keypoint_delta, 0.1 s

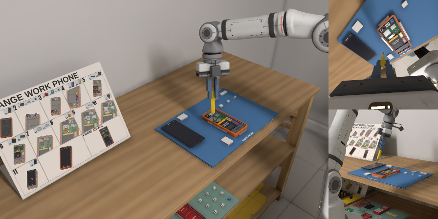R 176 619 969, 6 95 -31, 99 -1 16, 13. Camera 775, 0 58 82, 100 0 0

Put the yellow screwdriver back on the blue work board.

R466513497549488478530488494
